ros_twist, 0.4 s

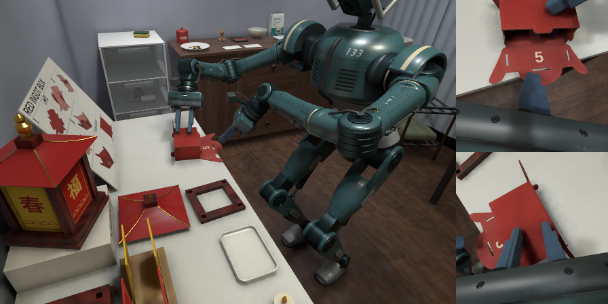R 565 -186 68, 36 51 -78, 81 -59 -1, 29. L 467 -95 49, 52 -39 -76, -61 -79 -1, 0. Base. Camera 878 605 534, -44 -71 -55, -86 51 2

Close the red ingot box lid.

right_twist: {linear: {x: -0.003, y: 0.001, z: -0.010}, angular: {x: 0.00, y: 0.00, z: 0.00}}
right_gripper: {position: 0.030}
left_twist: {linear: {x: -0.077, y: -0.050, z: -0.033}, angular: {x: 0.01, y: 0.03, z: -0.60}}
left_gripper: {position: 0.000}
cmd_vel: {linear: {x: 0.000, y: 0.000}, angular: {z: 0.000}}
